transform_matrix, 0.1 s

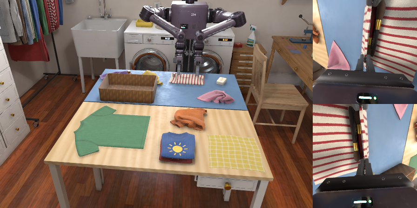R 476 -56 68, 49 0 -87, 87 0 49, 2. L 478 82 69, 49 1 -87, -87 0 -49, 7. Base. Camera 2268 -43 870, -85 -8 -51, -10 99 0
right matrix: -0.003 0.874 0.486 0.476 1.000 0.002 0.003 -0.056 0.002 0.486 -0.874 0.068; gripper: 0.002
left matrix: 0.006 -0.872 0.490 0.478 -1.000 -0.003 0.006 0.082 -0.004 -0.490 -0.872 0.069; gripper: 0.007
base: 0.000 0.000 0.000

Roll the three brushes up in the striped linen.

right matrix: -0.004 0.833 0.554 0.467 1.000 0.002 0.004 -0.056 0.002 0.554 -0.833 0.062; gripper: 0.003
left matrix: 0.005 -0.831 0.556 0.469 -1.000 -0.001 0.008 0.082 -0.006 -0.556 -0.831 0.064; gripper: 0.006
